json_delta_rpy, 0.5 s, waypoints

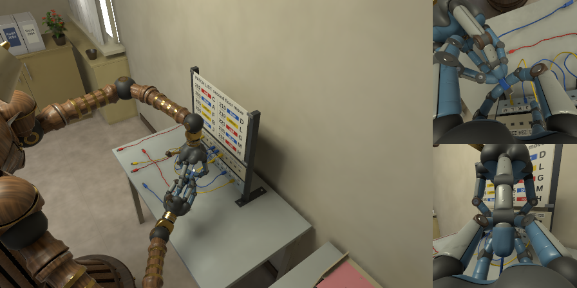R 670 -28 1027, 73 62 30, 62 -40 -67, 2, tips 0 -10 177, 11 0 177, 1 12 178, -12 -1 178. L 689 -12 1030, -9 -7 -99, -64 77 0, 13, tips 0 16 162, 116 0 177, -1 -17 162, -116 1 177. Base. Camera 374 -921 2049, 33 68 -65, 91 -42 2

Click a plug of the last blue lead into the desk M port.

{"right": {"position": {"x": -0.2, "y": 0.1, "z": 0.2}, "rotation": {"roll": 0.1, "pitch": 0.0, "yaw": 0.0}, "grip": 0.00, "thumb": {"thumb_x": 0.0, "thumb_y": 7.1, "thumb_z": -4.0}, "index": {"index_x": -12.0, "index_y": 0.1, "index_z": -7.0}, "middle": {"middle_x": -1.0, "middle_y": -12.8, "middle_z": -8.0}, "ring": {"ring_x": 15.0, "ring_y": 1.2, "ring_z": -9.0}}, "left": {"position": {"x": -8.1, "y": 17.4, "z": 55.3}, "rotation": {"roll": 0.2, "pitch": 0.3, "yaw": 5.4}, "grip": 0.10, "thumb": {"thumb_x": 0.0, "thumb_y": 3.6, "thumb_z": -0.1}, "index": {"index_x": 16.1, "index_y": 0.0, "index_z": -8.6}, "middle": {"middle_x": 1.2, "middle_y": -2.5, "middle_z": 0.6}, "ring": {"ring_x": -16.1, "ring_y": 0.0, "ring_z": -8.5}}, "base": {"forward": -0.1, "left": 0.1, "turn_left": 0.0}}
